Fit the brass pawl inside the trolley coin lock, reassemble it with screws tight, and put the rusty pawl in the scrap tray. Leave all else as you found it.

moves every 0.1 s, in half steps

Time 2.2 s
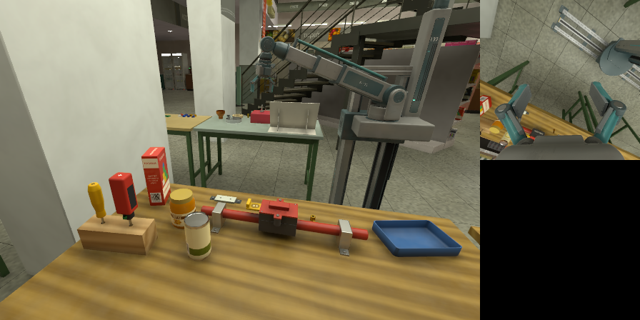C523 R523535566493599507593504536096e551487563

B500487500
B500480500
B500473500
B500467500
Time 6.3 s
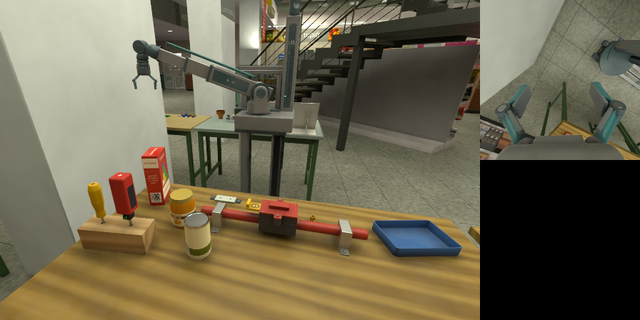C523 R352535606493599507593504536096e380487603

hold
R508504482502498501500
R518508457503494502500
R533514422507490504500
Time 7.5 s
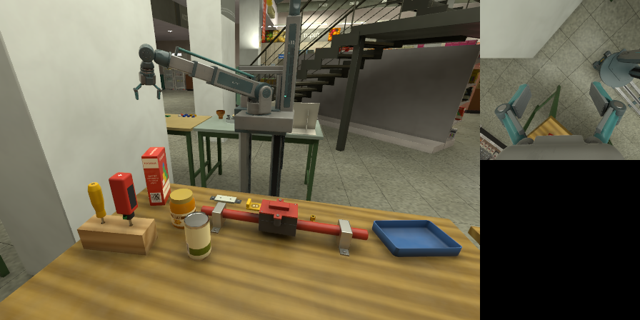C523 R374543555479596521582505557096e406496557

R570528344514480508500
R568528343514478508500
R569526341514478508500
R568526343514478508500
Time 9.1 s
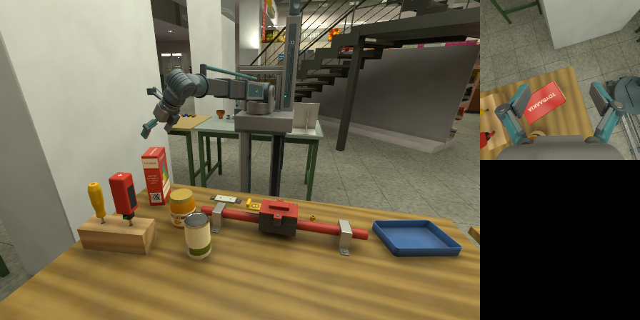C523 R419561451443578526545503590096e459519462

R569526341505478515500
R569526341504478516500
R569526341506478517500
R569528341506478517500
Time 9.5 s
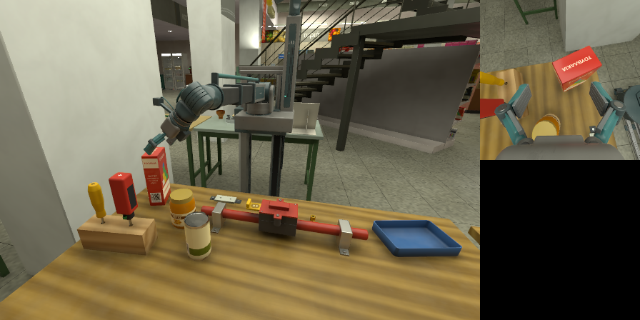C523 R429565428434572522534503594096e474526440

R569526341507478516500
R569526341505478515500
R569526341505478515500
R569526341504478516500
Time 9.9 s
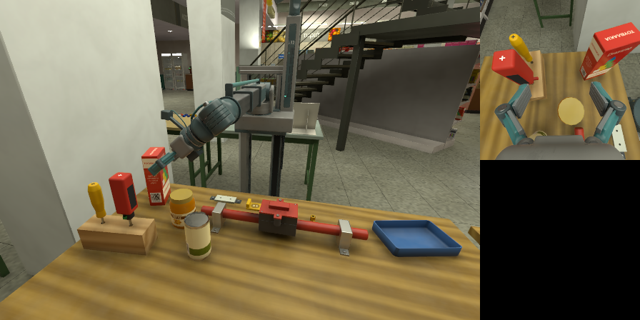C523 R442569399425564515521502598096e487533417

R566530346504478516500
R556550371504482514500
R544570403504486509500
R525578445
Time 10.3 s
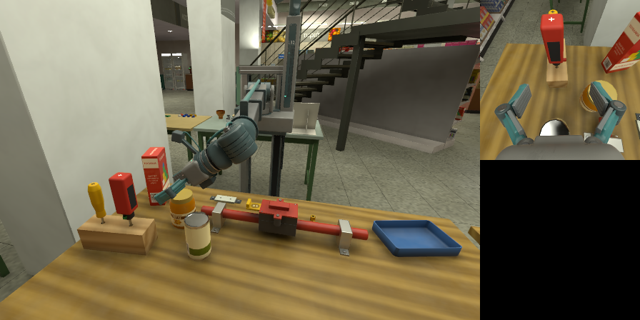C523 R451578378419558509511500599096e499543399

R513568473
R504544493
hold
hold
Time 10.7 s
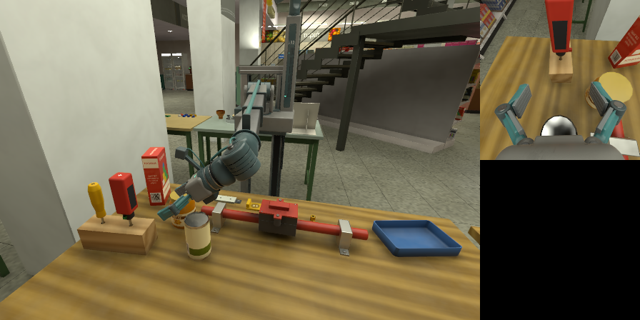C523 R452585376419557508510500599096e501551396

hold
hold
R481506505497496501480
R460514509492490502500
R427526518487482502500
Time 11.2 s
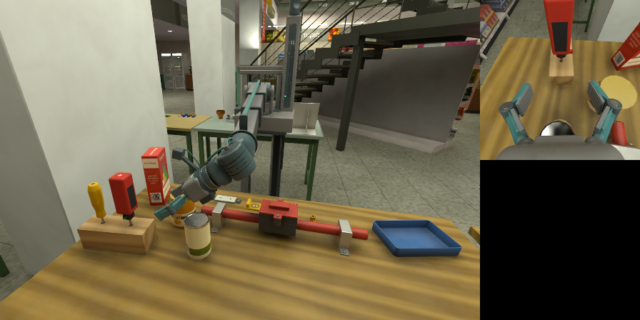C523 R448586377418557505507502600086e499552398

R405532524483476502500
R394536524481476501500
R398532520483478502500
R416524509487486502500
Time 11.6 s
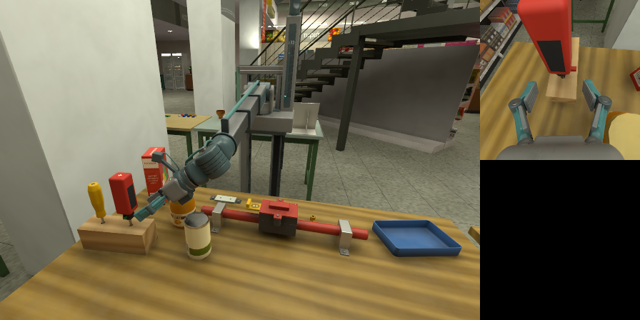C523 R431592381418556488494512599076e485557410

R437516501
R463510497
R480504498500498500500
hold
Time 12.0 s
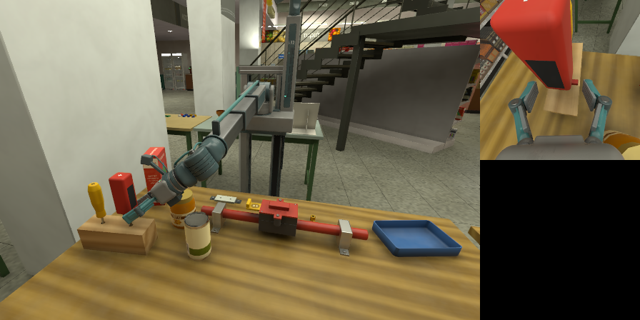C523 R425594380418556486492514599076e477560413

R497500501500500500470
R500500500
hold
hold
hold
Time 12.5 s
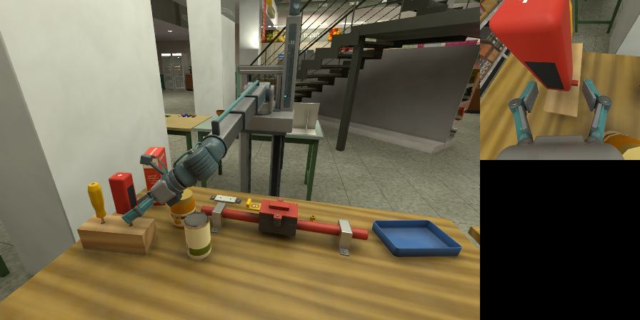C523 R425594380418555486492514599076e477560413

hold
hold
hold
hold
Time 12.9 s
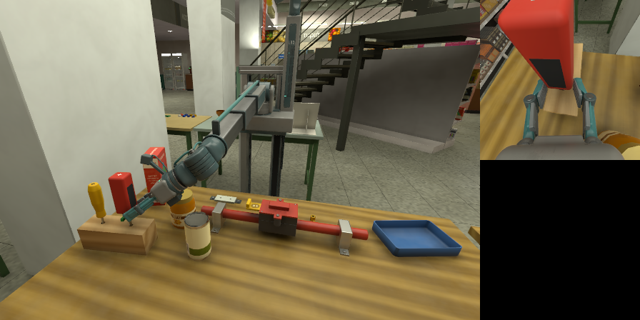C523 R425593380418555486492514599046e477559413

hold
R500500500500500500524
R500500500
hold
hold
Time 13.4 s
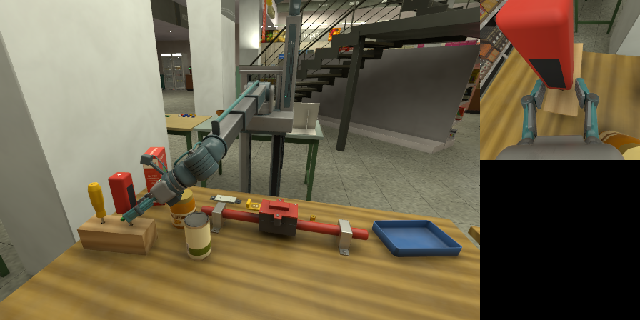C523 R425594380418555486492514599058e477560413

hold
hold
hold
hold
R497492501503504495500
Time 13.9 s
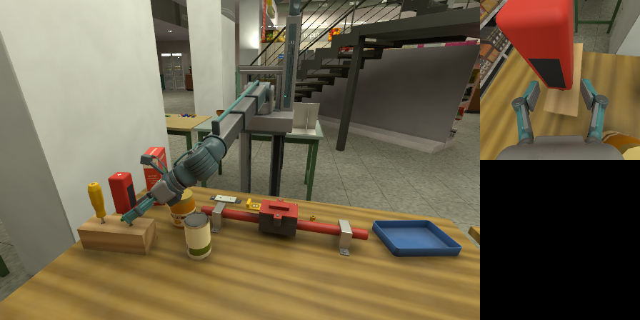C523 R425594380418555486492514599070e477560413

R496484500506508490497
R494470499511514481500
R492460498513518473500
R492454498515520467500
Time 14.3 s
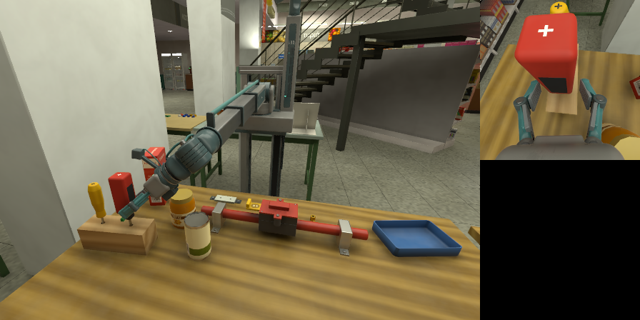C523 R424589380424565495501509600067e474552408

R491454499514518460500
R491460499511514458500
R491466499508510454500
R493472500502506453500
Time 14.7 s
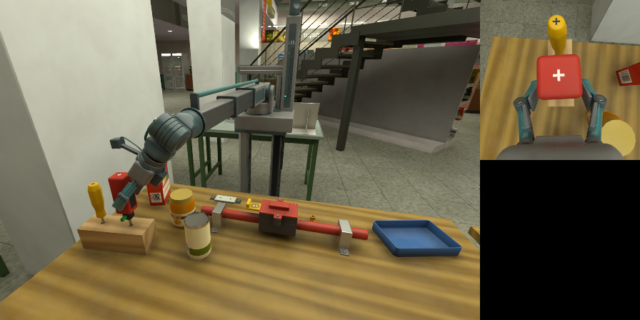C523 R422582380442581505510501599067e464538402

R496478500499504453500
R493482500495502453500
R496484500495500453500
R494484499493500452500
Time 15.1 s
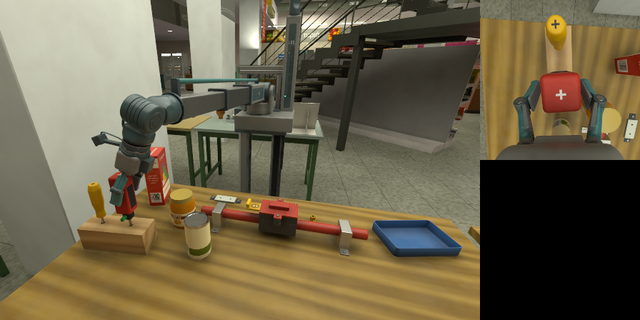C523 R422580380462592504512500599067e451528402

R496484500495500453500
R495484501495500453500
R495486501496500456500
R496486500496500463500
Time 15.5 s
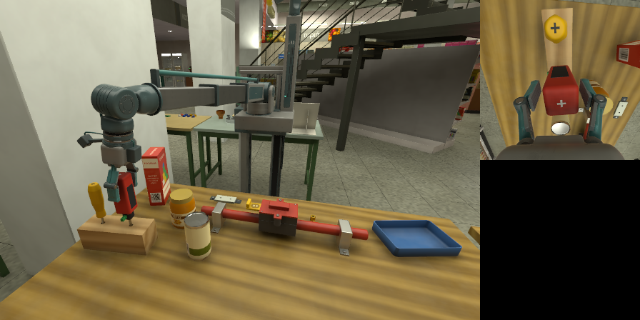C523 R421577380490600501512500599067e438523403

R496490500497500473500
R500494500497500485500
hold
hold
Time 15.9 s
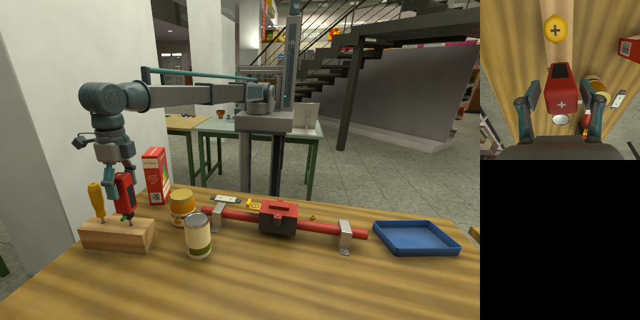C523 R421576380500600499512501599067e431521403

hold
R497500501498498499500
R497500501498496499500
R496500502498494496500
R499500502498494496460
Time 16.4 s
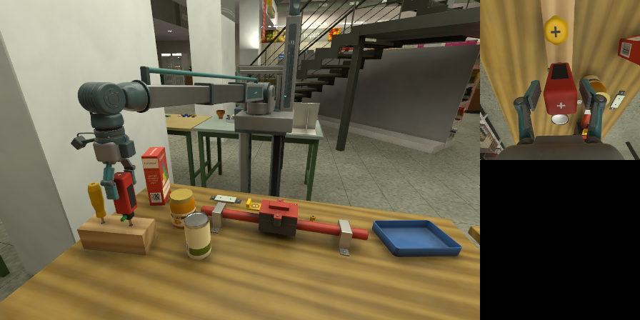C523 R420576381500600499510501599067e430521404

R499500502498496499460
R499500502498498499460
R500498500500500500460
R500500500500500500460
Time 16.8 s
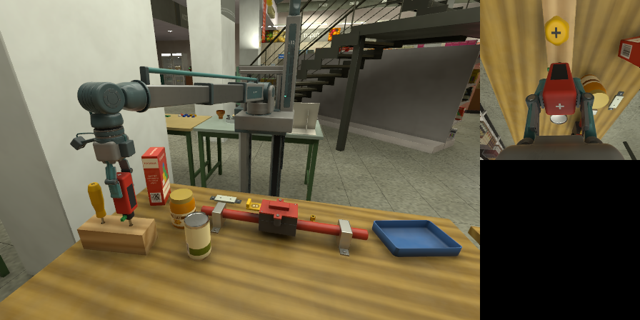C523 R420576381501600498508502600042e430521405

R500500500500500500490
R500496500500500500490
R500478500500500500490
R500450500
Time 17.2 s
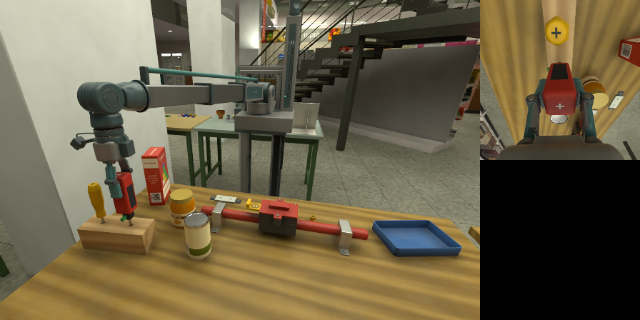C523 R420575381502600498508502600041e430521405

R500410500
R503376502
R524358507
R553358512
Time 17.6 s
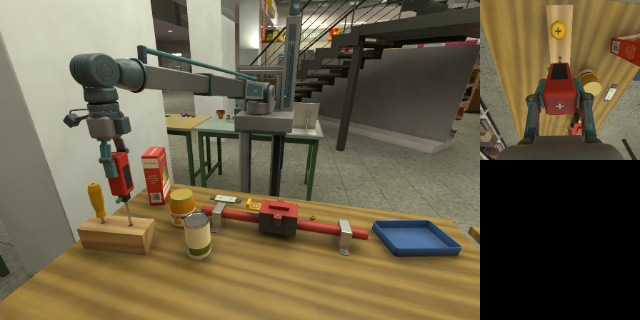C523 R421559381502600498508502600041e430505405

R600394523
R639440532502502501500
R665478538
R676494539
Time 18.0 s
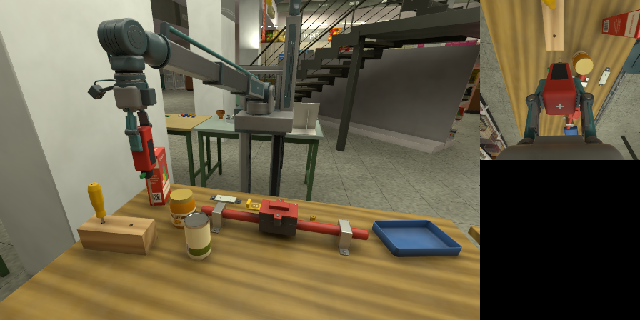C523 R437546384501600498509502600041e448494409

R678496540
R677498542500502500500
R677498542
R677498542502502501500
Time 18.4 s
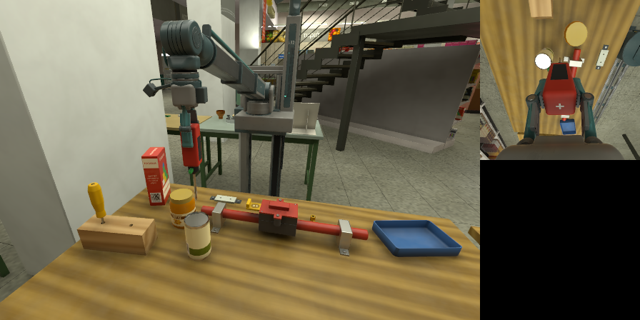C523 R469545392500600498510502599041e475494416

R678498540
R678498540
R678498540
R675496541501502498500
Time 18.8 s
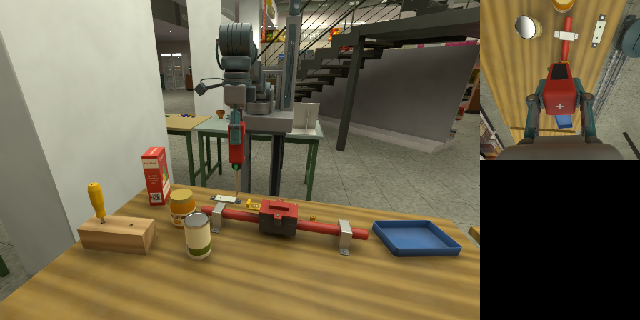C523 R499546398500600499510501599041e502494423

R665496538
R651498534
R612508526
R573516517502500501500
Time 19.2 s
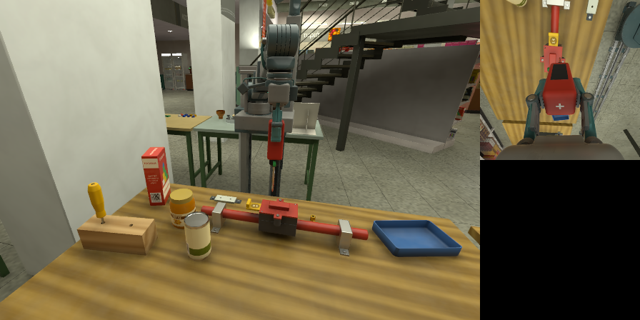C523 R522546403500600499511501599041e524495429

R536514509
R514508504
hold
hold
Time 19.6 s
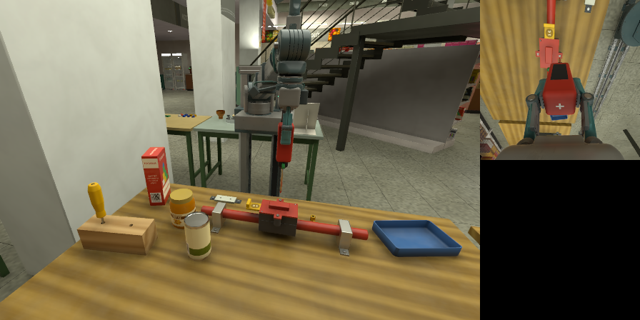C523 R529548405500600500511500599041e528497429

hold
R500510500
R499520502498502499500
R499526502
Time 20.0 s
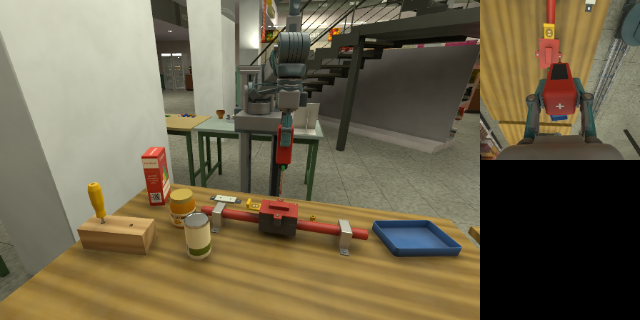C523 R529550405500600500512500599041e528498429

R499524502
R500516500
hold
hold
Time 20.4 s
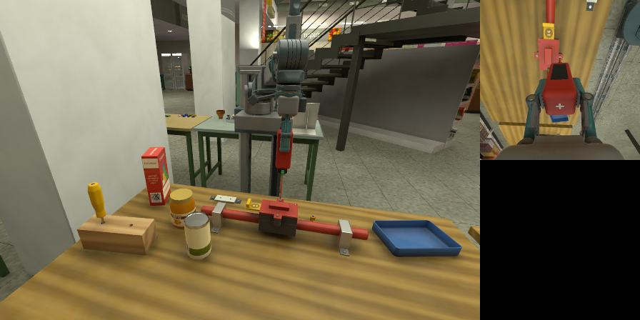C523 R529553405500600499512501599041e528501430

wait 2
R500500500
R502506501
R501510503
R501514503
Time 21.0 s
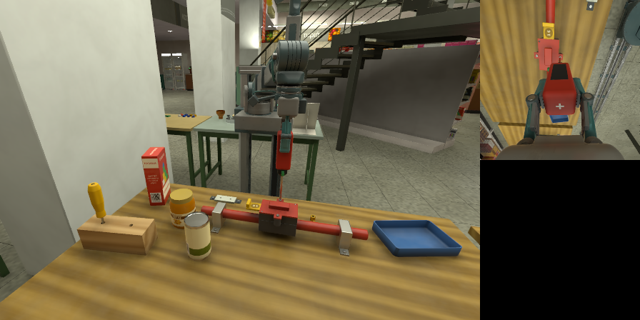C523 R529554405500600499512501599041e528502430

R500514500
R500518500
hold
hold
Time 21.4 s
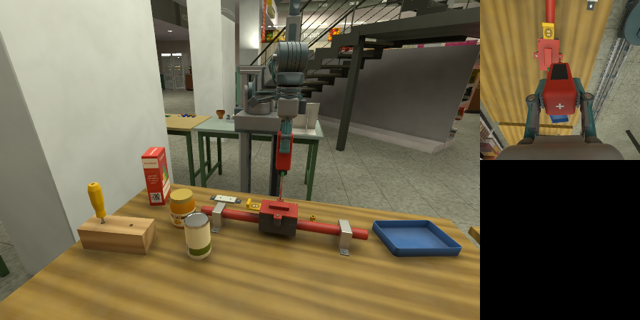C523 R529554405500600499512501599041e528503430

hold
R499518497
hold
hold
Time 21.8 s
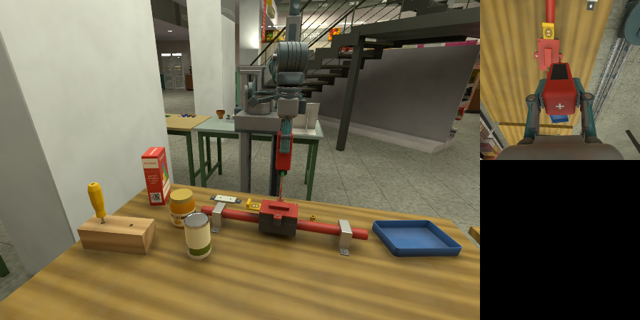C523 R529554405500600499512501599042e528503430

R501520498
hold
R501520498
hold
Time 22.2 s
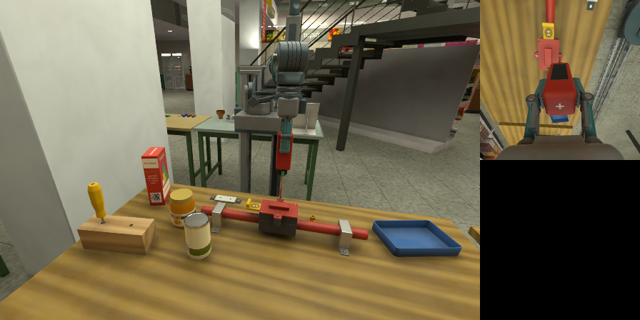C523 R529554405500600499512501599042e528502430

R499518497
hold
hold
R500520500
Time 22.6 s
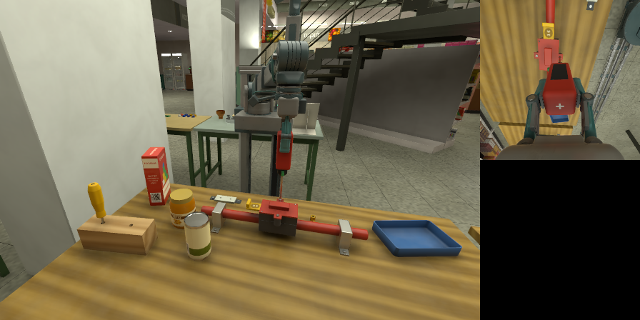C523 R529554405500600499512501599042e528502430

hold
hold
R501520498
hold
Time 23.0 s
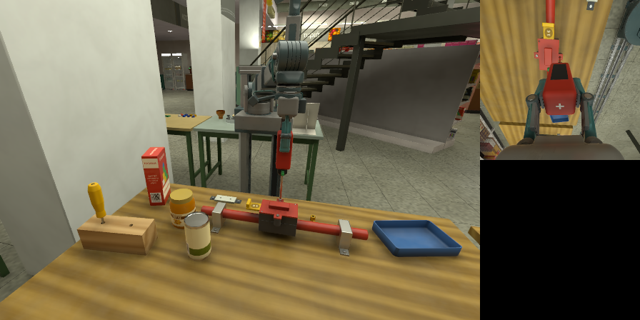C523 R529554406500600499512501599042e528502430

R499520497
hold
R499518497
hold
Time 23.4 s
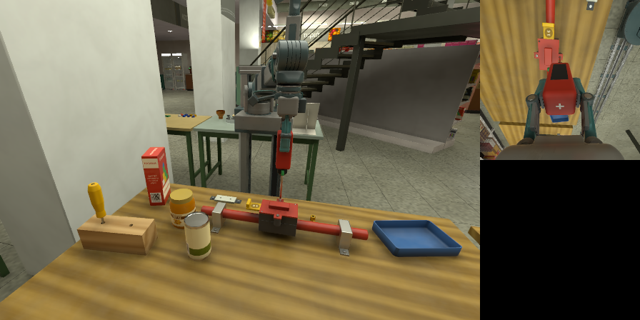C523 R529553405500600499512501599042e528502430

R501520498
hold
hold
hold
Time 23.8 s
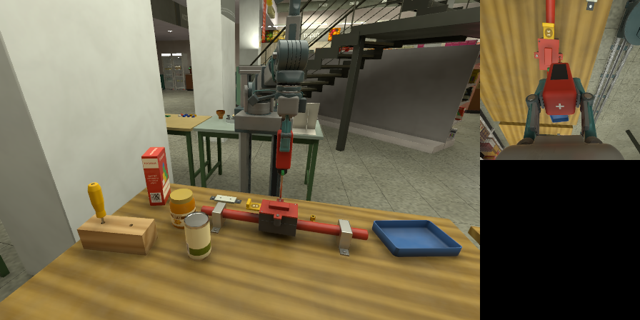C523 R529553405500600499512501599042e528502430

R501520498
hold
hold
hold
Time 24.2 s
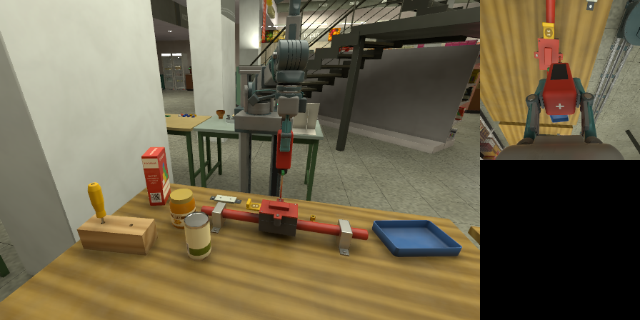C523 R529553405500600499512501599042e528502430

hold
hold
R499508497
R499496497
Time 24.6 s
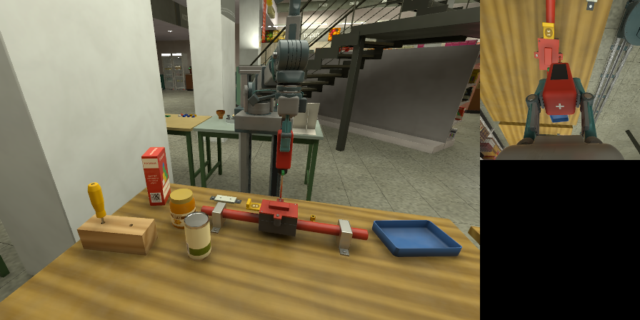C523 R529553405500600499512501599042e528502430

R498484492503498499500
R494472483
R488468454
R481474422
